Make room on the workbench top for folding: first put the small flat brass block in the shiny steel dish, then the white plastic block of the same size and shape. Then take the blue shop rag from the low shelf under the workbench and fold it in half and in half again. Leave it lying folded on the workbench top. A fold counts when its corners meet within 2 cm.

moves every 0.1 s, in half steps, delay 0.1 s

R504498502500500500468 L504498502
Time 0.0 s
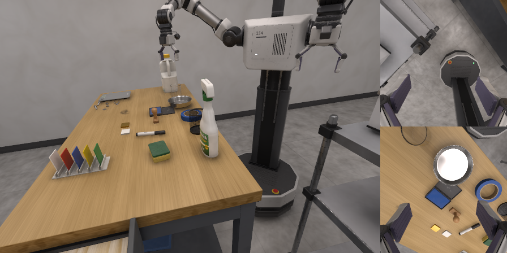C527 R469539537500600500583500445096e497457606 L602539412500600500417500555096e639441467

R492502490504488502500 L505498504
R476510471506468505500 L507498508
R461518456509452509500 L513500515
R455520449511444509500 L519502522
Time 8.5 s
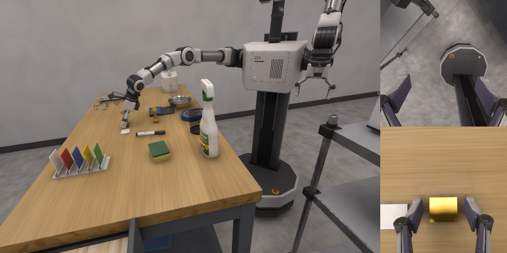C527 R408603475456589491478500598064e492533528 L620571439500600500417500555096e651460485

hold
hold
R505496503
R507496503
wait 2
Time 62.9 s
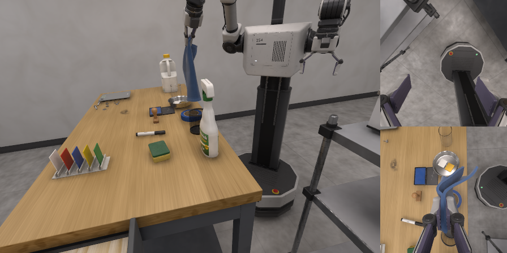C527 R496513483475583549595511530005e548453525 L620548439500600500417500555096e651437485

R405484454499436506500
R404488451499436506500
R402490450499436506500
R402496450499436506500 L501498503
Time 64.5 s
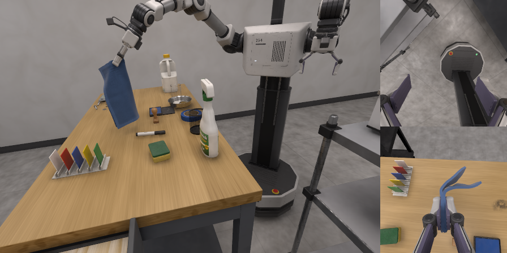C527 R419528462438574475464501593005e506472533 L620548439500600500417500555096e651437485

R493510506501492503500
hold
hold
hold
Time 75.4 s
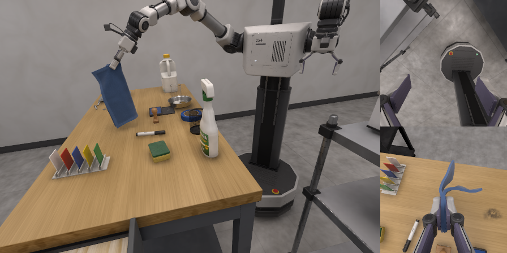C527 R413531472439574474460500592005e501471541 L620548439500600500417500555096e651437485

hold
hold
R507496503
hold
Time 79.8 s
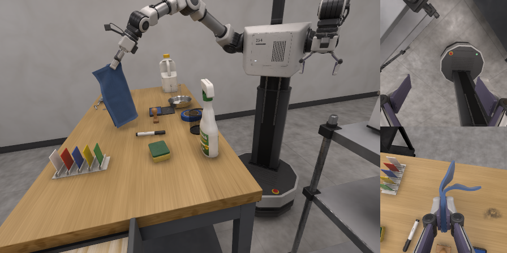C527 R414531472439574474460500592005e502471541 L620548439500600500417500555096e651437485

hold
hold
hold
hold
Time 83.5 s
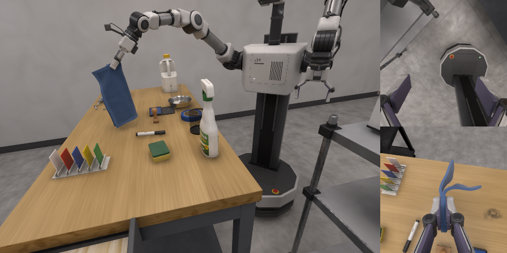C527 R414531472438574473460500592005e505493541 L620574439500600500417500555096e651463485

R491498496466508489500
R485498493456510486500
R485498493454510485500
R484498492454512485500
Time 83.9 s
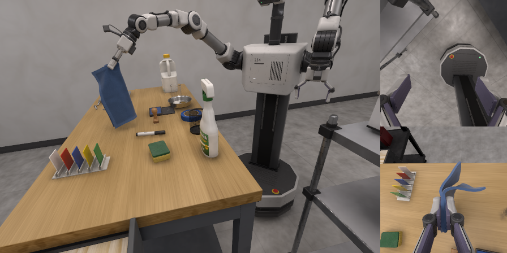C527 R411531471441571461466522592005e503493544 L620574439500600500417500555096e651463485

R485496493454512485500
R485496493454512485500
R485496493456512486500
R485496493456512486500
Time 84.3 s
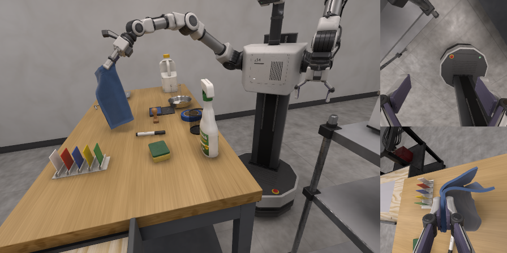C527 R407531469444561444479555581005e498495550 L620574439500600500417500555096e651463485

R487498494458510487500
R493498497471506491500
hold
hold
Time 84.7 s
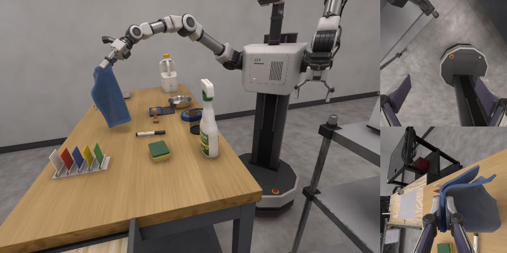C527 R404531468445553435486571570005e496496553 L620574439500600500417500555096e651463485

hold
hold
R504496502498502499500
R504496500
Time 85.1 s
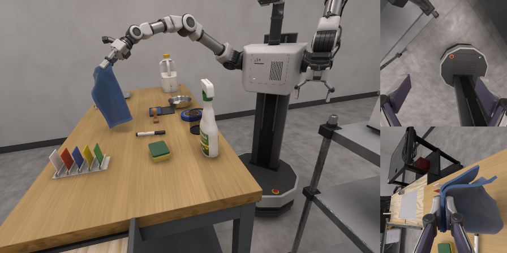C527 R405531468445553435486571570005e496496553 L620574439500600500417500555096e651463485

hold
hold
hold
hold
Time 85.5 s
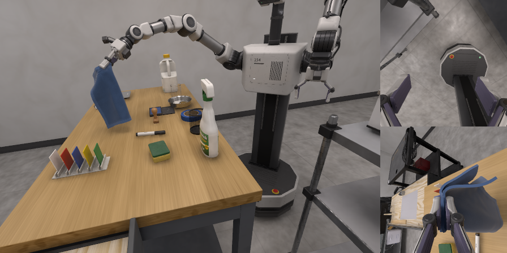C527 R405531467445553436487571569005e496496552 L620574439500600500417500555096e651463485

hold
hold
hold
hold
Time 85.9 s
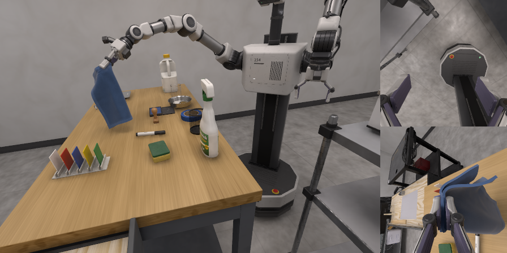C527 R405531467445553436487571569005e496496552 L620574439500600500417500555096e651463485

hold
hold
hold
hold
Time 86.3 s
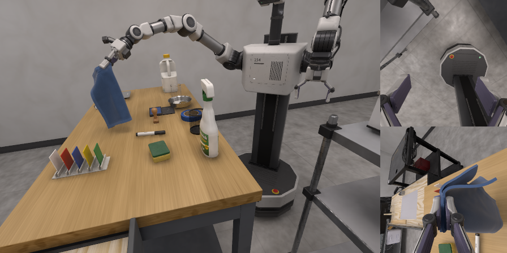C527 R405531467445553436487571569005e496496552 L620574439500600500417500555096e651463485

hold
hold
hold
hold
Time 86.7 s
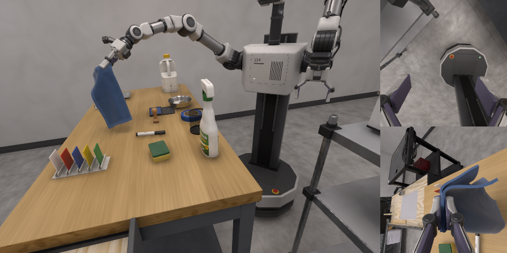C527 R405531467445553436487571569005e496496552 L620574439500600500417500555096e651463485

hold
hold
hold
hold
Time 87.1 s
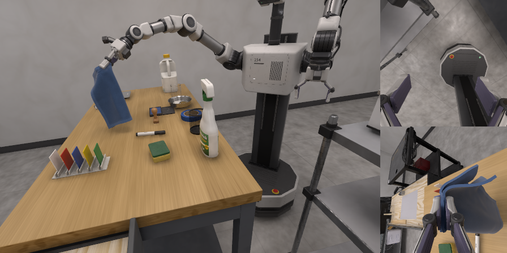C527 R405531467445553436487571569005e496496552 L620574439500600500417500555096e651463485

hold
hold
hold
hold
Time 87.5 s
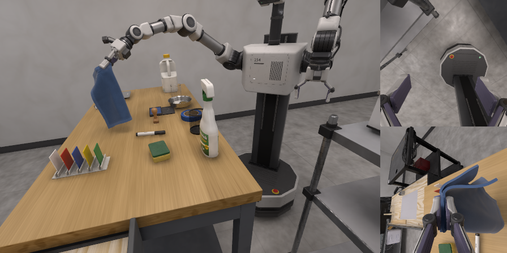C527 R405531467445553436487571569005e496496552 L620574439500600500417500555096e651463485

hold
R500508524
R494522550
R490534575
R487540585
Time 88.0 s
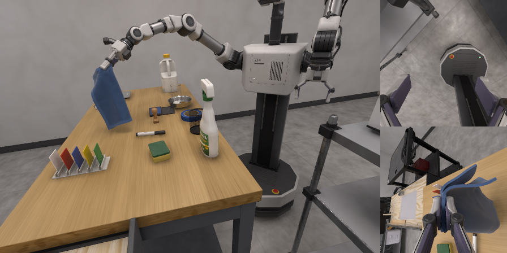C527 R404534473445553435487571569005e495494560 L620574439500600500417500555096e651463485

R487544586500500500500
R486548582
R486552577
R489554576502500501500
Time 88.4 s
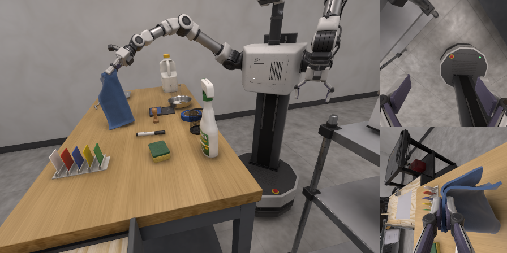C527 R401542488445552435486571569005e491495572 L620574439500600500417500555096e651463485

R488554578504500500500
R488554578508500502500
R488554578514500502500
R487554580520500505500
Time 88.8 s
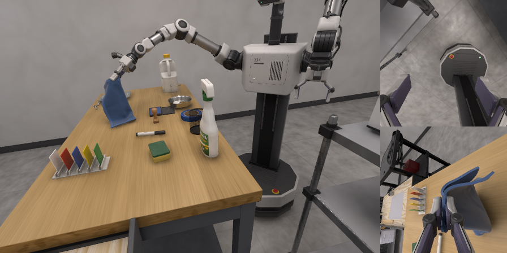C527 R397555504445554437485568572005e486503589 L620574439500600500417500555096e651463485

R488550583531502505500
R487548586541502508500
R486540588549502509500
R485538590554500512500
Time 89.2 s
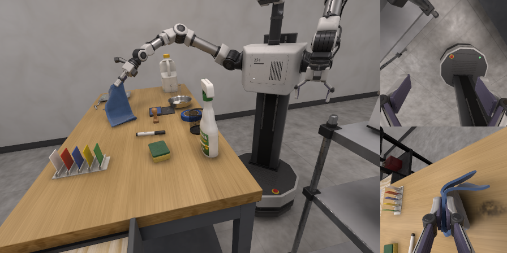C527 R395564518443562447483555582005e485506596 L620574439500600500417500555096e651463485

R486532588552502511500
R487528586550502512500
R486522584546502510500
R487518576541500508500
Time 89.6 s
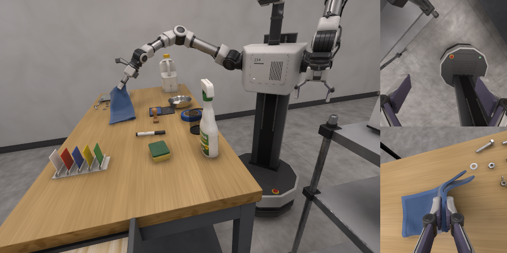C527 R391572537437573472481521596005e484510602 L620574439500600500417500555096e651463485

R497510536532500506500
R507504490522502506500
R515498454514502504500
R517494444
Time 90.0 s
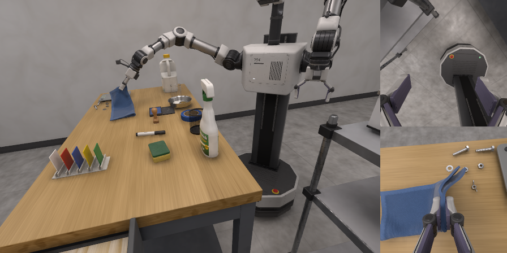C527 R390574542435574486481502598005e484508596 L620574439500600500417500555096e651463485

R513494462
R507496485
hold
hold
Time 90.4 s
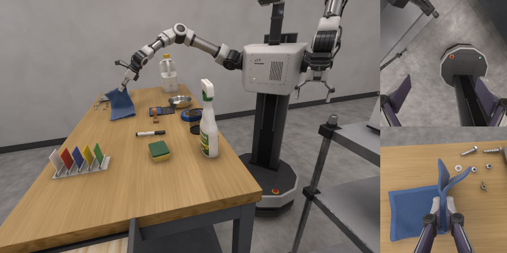C527 R391574535434574487481500598005e484506591 L620574439500600500417500555096e651463485

hold
hold
hold
hold
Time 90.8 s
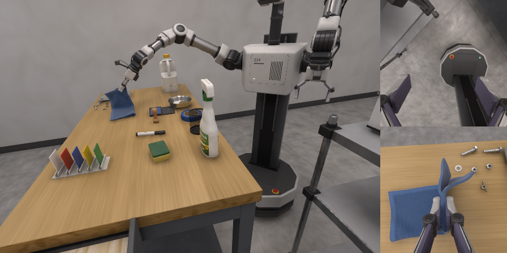C527 R391574535435574487481500598005e484506590 L620574439500600500417500555096e651463485

hold
hold
hold
hold
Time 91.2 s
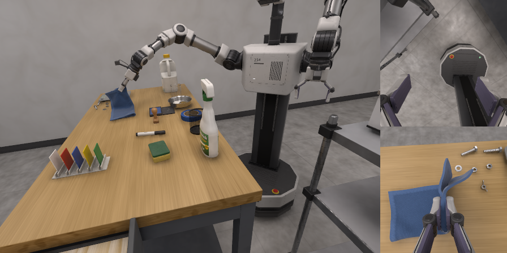C527 R391574535435574487481501598005e484506590 L620574439500600500417500555096e651463485

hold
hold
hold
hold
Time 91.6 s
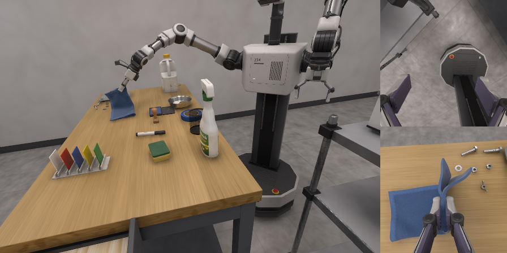C527 R391574535435574487481500598005e484506590 L620574439500600500417500555096e651463485

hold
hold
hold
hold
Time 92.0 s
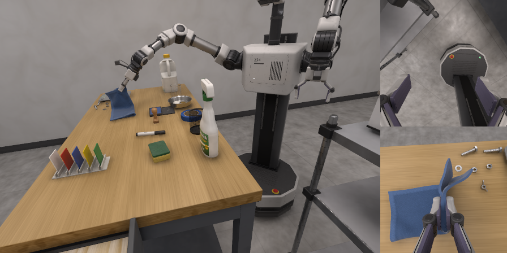C527 R391574535435574487481500598005e484506590 L620574439500600500417500555096e651463485

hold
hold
R505504480518500504500
R504510458534500507500
R503518435548500511500
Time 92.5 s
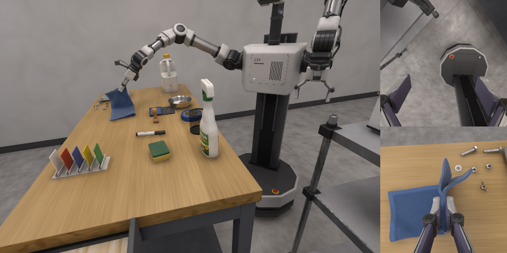C527 R391575534434575491481494598005e484505582 L620574439500600500417500555096e651463485

R501520430548500511500
R495524434544500509500
R492524441538500509500
R492528446533498509500
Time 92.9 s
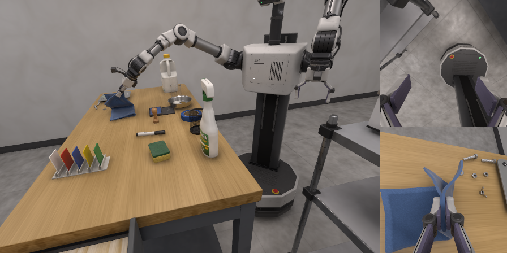C527 R391579522430571512482467593005e486508560 L620574438500600500417500555096e651463485

R500530447532498508500
R514532456527498508500
R528530464522500506500
R537526477514500504500
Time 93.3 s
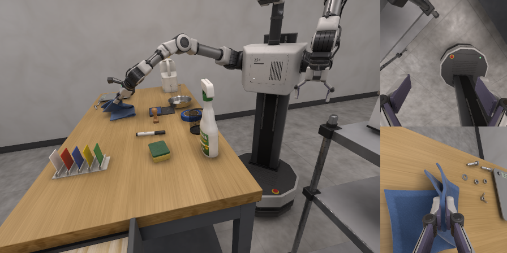C527 R390586511427563527483446582005e488521540 L620574439500600500417500555096e651463485

R542526484510500502500
R542524491508500502500
R541522492
R539520496
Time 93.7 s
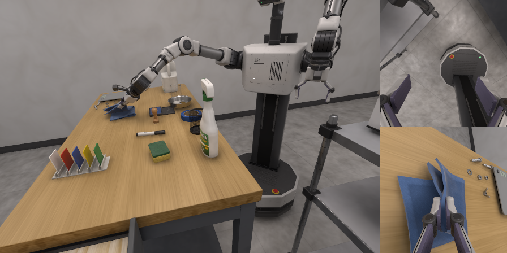C527 R397591507426560530484440579005e490521536 L620574439500600500417500555096e651463485

R538518498502500501500
R536518499
R533516500503500499500
R522508501
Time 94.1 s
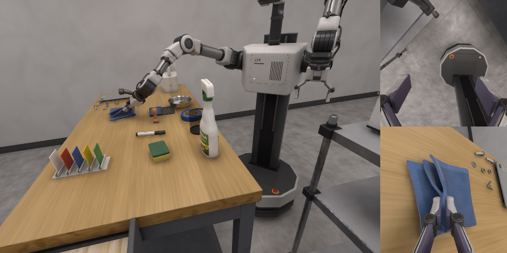C527 R404596506425559531484439578005e493519534 L620574439500600500417500555096e651463485

R511502501502500501500
hold
hold
hold
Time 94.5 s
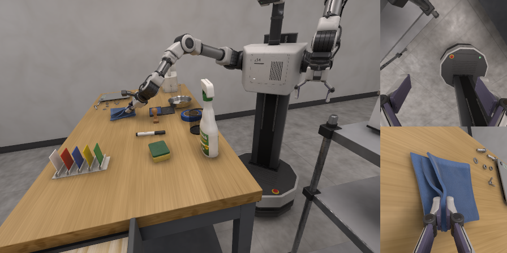C527 R406597506425559532484439577005e493519534 L620574439500600500417500555096e651463485

hold
hold
R502496501
R501496503
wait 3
R504490495
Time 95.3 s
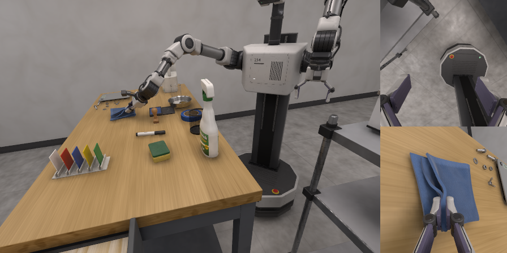C527 R406597506425559532484439577005e493519534 L620574439500600500417500555096e651463485

R505484489
R505492485
R506504487
hold
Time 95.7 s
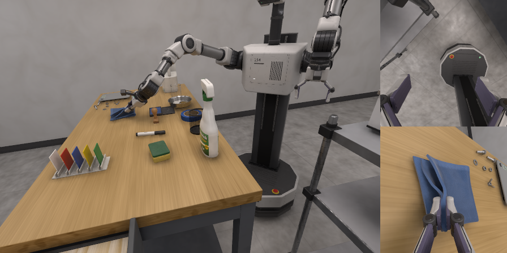C527 R406596504425559532484438577005e494519532 L620574439500600500417500555096e651463485

R503502499
hold
hold
hold
R504498502500500500521
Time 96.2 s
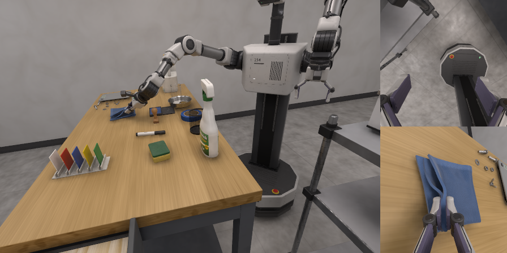C527 R406597503425559532484439577005e494520532 L620574439500600500417500555096e651463485

hold
hold
hold
R510492493
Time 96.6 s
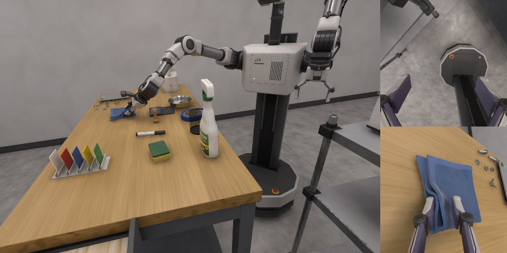C527 R406597503426559531484439577026e494520532 L620574439500600500417500555096e651463485

R522484481
R532470473
R537456473
R525432489494502499500
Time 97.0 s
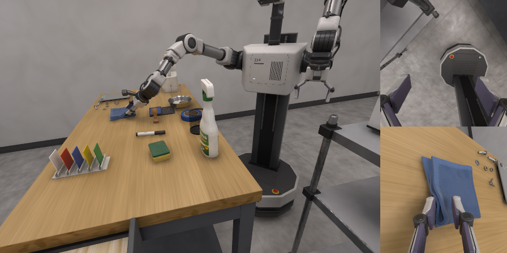C527 R410592499425559531484438577026e497516530 L620574439500600500417500555096e651463485

R507400514486500498500
R490390541472500494500
R480402557454500490500
R476424562444502487500
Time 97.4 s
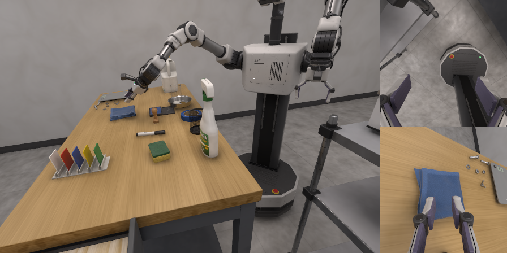C527 R410574504427566520482454587026e497500544 L620574439500600500417500555096e651463485

R472436560440500486500
R475442554442500487500
R479448550448500489500
R488460536461500493500
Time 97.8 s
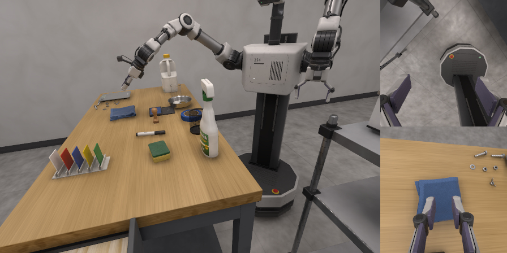C527 R404563515433574493480492598026e493494572 L620574439500600500417500555096e651463485

R496478518
hold
hold
R503498499
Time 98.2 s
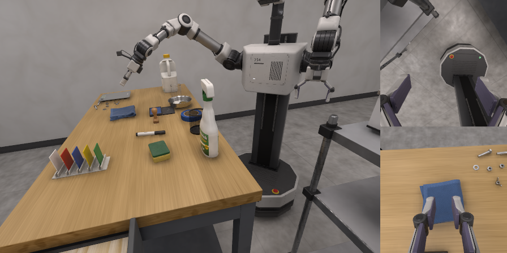C527 R403560517435574487480500598026e492494578 L620574439500600500417500555096e651463485

hold
hold
hold
hold
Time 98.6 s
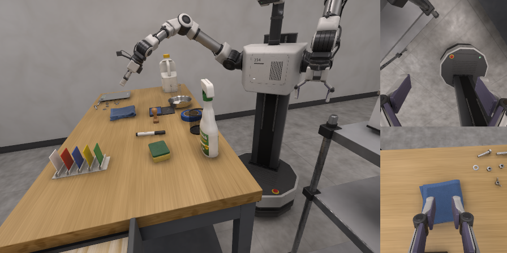C527 R403560518434574487480500598026e492494578 L620574439500600500417500555096e651463485

hold
hold
R504496502
hold
hold
